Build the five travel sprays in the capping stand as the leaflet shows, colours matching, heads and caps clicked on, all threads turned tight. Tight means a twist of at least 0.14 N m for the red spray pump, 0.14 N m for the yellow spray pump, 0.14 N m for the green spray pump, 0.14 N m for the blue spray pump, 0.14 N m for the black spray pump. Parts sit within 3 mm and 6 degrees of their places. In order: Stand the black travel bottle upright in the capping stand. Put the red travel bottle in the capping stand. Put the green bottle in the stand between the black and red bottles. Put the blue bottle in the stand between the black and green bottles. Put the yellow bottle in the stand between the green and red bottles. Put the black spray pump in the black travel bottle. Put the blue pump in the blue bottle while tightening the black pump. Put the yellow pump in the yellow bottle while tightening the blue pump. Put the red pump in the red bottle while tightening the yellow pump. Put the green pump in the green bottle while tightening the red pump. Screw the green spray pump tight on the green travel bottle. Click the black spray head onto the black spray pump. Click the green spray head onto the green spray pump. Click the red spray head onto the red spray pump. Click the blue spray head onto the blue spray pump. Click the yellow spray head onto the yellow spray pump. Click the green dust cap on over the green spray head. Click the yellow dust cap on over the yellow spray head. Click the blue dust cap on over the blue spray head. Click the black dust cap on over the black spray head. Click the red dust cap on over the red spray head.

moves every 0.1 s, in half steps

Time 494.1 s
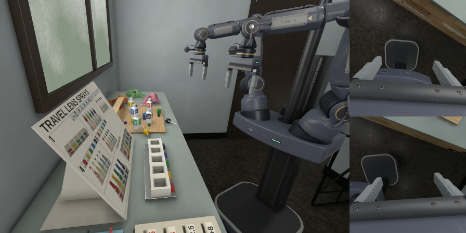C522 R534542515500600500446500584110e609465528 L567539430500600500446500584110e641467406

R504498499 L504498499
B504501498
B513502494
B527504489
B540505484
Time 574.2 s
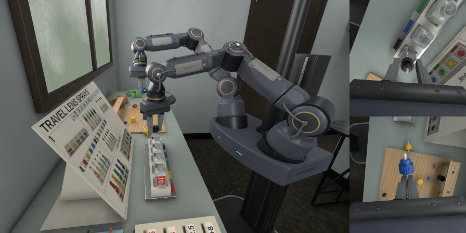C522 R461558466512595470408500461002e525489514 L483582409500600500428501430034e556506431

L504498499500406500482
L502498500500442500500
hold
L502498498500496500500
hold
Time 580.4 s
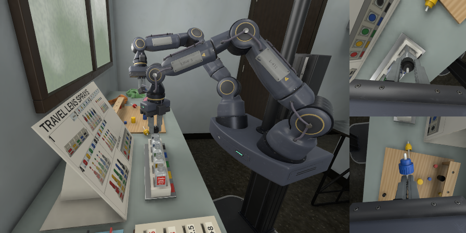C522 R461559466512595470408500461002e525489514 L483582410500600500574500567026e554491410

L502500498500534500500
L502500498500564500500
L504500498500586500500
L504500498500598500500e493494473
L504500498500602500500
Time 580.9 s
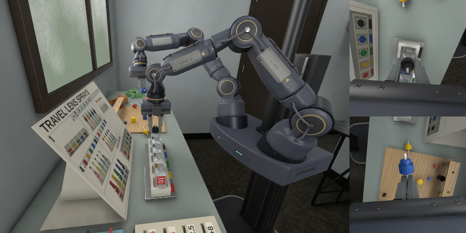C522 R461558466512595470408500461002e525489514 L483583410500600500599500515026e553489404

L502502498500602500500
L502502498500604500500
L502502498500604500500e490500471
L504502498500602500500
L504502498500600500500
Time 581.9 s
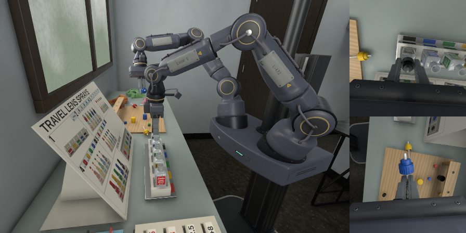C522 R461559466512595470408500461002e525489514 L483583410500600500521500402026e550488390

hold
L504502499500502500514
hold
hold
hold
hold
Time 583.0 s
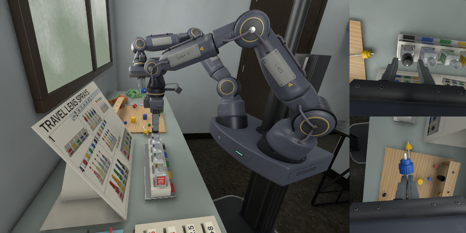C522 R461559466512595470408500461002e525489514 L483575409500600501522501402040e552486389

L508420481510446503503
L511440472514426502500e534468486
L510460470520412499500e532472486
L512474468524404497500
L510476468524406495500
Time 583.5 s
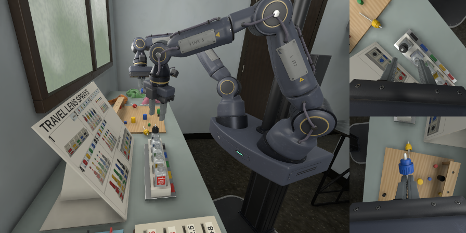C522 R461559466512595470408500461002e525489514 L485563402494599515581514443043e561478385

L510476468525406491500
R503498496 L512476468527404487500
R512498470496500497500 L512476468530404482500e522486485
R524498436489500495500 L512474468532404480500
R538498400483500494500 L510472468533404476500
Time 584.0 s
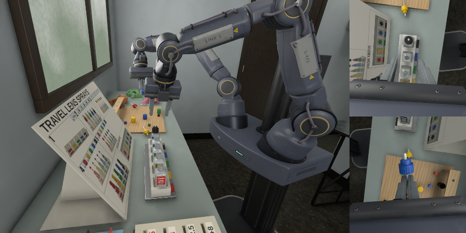C522 R464559457515593466408500461002e524489513 L487557395487594533596504528043e568473380

R547498375481500492500 L512474468535404473500
R549498365479500491500e472514485 L512474468534408469500
R549498363477500491500 L512474468536412467500
R549498363475500491500 L510474468538416465500e509496489
R553496358475500491500 L512474468540418463500
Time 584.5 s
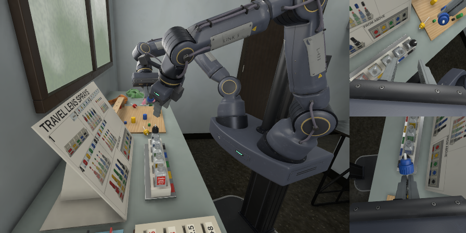C522 R476559423522583449408500461002e517492509 L490550386480585549543463582043e572471375

R551496358477500491500 L512472468537424461500
R549496365477500491500 L512474468537430461500
R545496377479500491500 L510476470536440463500
R539496394481500492500 L511478474532448468500
R528496422485502496500 L509482479523464477500
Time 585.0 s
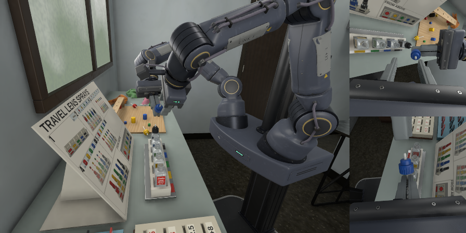C522 R487558392528571435408501461002e507498498 L492544379475575561480434573043e574470370

R519498447490502497500 L506486487516476484500
R511498474 L503492494509488493500
hold
R502498500 L504498499500500500500
L502498502
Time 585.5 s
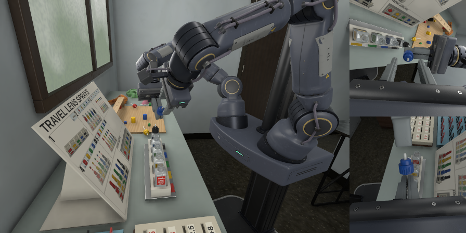C522 R489558387528569433408501462002e505499495 L492543378474573563471431567043e575470369

hold
hold
hold
R502500502
R500500502
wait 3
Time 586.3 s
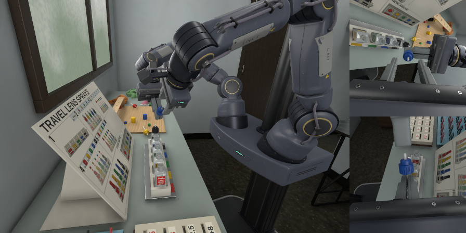C522 R488558387528569433408500461002e505500495 L492543378474573563471432567043e575470369

L499512510504500501500
L493524523508500503500e478510505
L490532530508500503500
L490530530
L493524525502500502500
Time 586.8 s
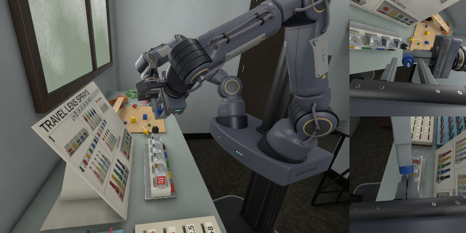C522 R488558387528569433408500462002e505500495 L490549383473570566473428564043e571472370

L496516519
L499508508
hold
L502500500
L502498500500500500473
hold
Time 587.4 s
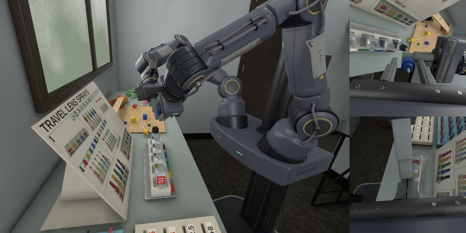C522 R488558387528569433408500462002e505499495 L489551386473569567473428563043e569473371

hold
hold
hold
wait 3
R504498499498500500514
hold
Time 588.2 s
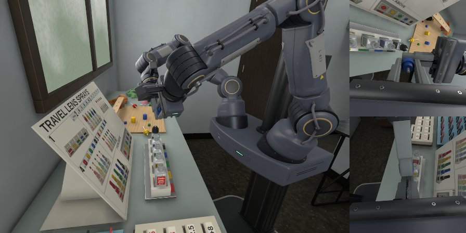C522 R489558387528569433408500462002e505499495 L489552385473569567473428564026e569473371

hold
hold
hold
R502500502
R498488512
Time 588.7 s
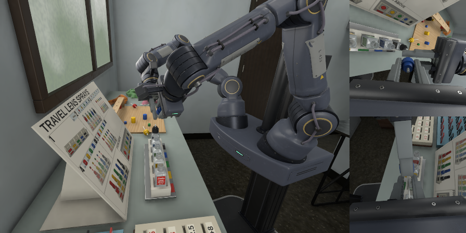C522 R489558387528568433408500462016e505500496 L489551385473569567473428563026e569473371

R488468532
R476458564506500503500
R462464598517500508500
R451478621528500511500 L502500502499494494500
R446496632534500514500 L501500506495484480500
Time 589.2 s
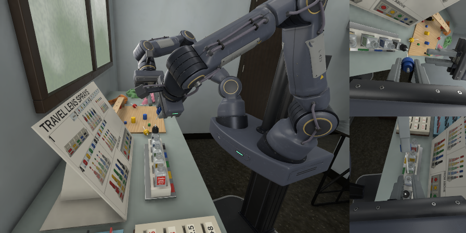C522 R481551405525576440408500462016e513493503 L489552386473569567471428563026e569473371

R443504640538500515500e533476518 L499500510494468467500
R445508638540500515500e526482513 L498500514492456455500
R456520614536500514504e517488506 L496500513491444449500
R475544574530500512500e506494497 L496500513489436445500
R490576546530500512500e493502491 L498500512487430447500
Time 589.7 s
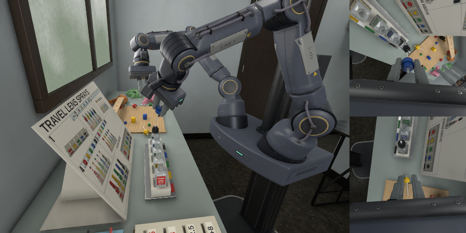C522 R468556436514593466408500462016e519488506 L488552389479584551423454545026e568473384

R495604541536500516500e484506486 L500500512487424449500
R496610545536500516500 L500500512486418453500e486522578
R495602541534500514500 L498498512484414456500e484530579
R496580535528500513500 L498498512483412460500e483536575
R499556522519500510500 L497498510481410464500e481538569
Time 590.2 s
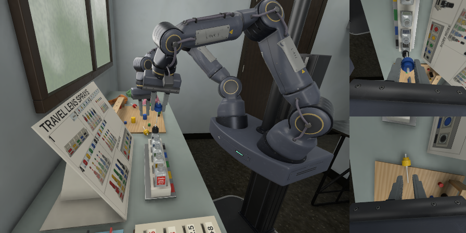C522 R466582446503600494408500462020e515491502 L486552392489596526402495479026e565479404

R500532512511500507500 L499500510480410470500e482542565
R501514506 L500502512479410476500e480546561
L499510510479416480500e481548555
L497520510480426486500
L499532506485444492500
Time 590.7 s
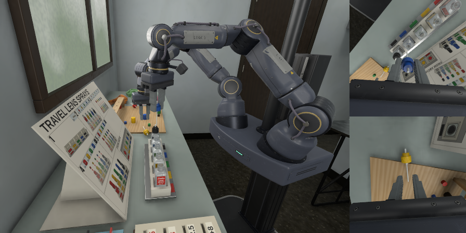C522 R466586448500600499408499462020e513491501 L485554395499600503444502417026e560491419

L502540504494472497500
L504532499
L504516498500500500500
L502502498
hold
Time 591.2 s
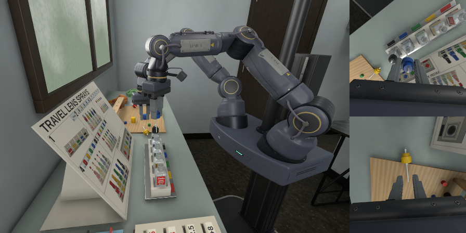C522 R466586448500600499408499462020e513491500 L485561396500600500455500411026e559494422

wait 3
R504498498
hold
R504498498502500500500
hold
hold
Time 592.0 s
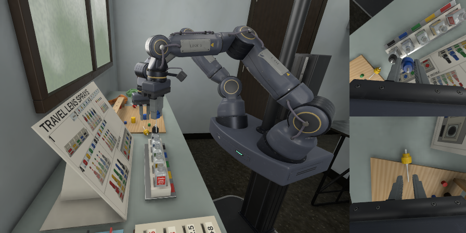C522 R466586448500600500408500462020e513491500 L485560396500600500455500411026e559494422

L504522498
R502502500 L504548498
R502522500 L504568498
R502544500502500502500 L504572498e486530514
R502556500 L504560498e485528512
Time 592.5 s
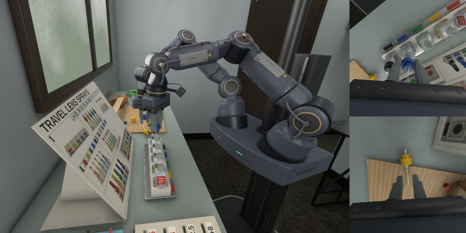C522 R466592448500600501408500462020e511493500 L485575395500600500455500411026e557498424

R504556499 L502544498
R504544499 L502530500
R502530500 L504524499
R502514500 L504512499
hold
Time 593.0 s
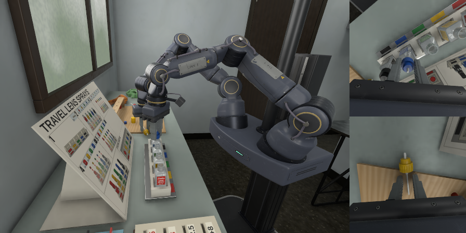C522 R466601448499600501408500462020e507498498 L485581395500600500455500411026e555501425

L502502500
R502498500500500500480
hold
hold
hold
hold
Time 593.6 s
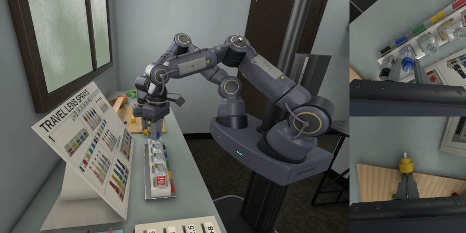C522 R466601448500600501408500462002e507498498 L485581395500600500455500411026e555501425

hold
R502470498 L502502500500536500500
R502442500 L502502500500574500500
R502418500498500498500 L504502499502600500500e499480476
R502406504492500497500 L504502499502612500500
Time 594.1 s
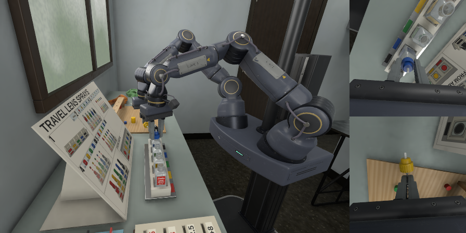C522 R466589448500600499408500462002e511493499 L485581395500600500416500446026e555498422

R501394510481500492500 L504502499502614500500
R502384514470500488500 L504502499500616500500e496478468
R502390516468500484500 L504502499500616498500
R504404516470498486500 L504502499500616498500
R503428510476498489500 L504502498500616498500e495482464
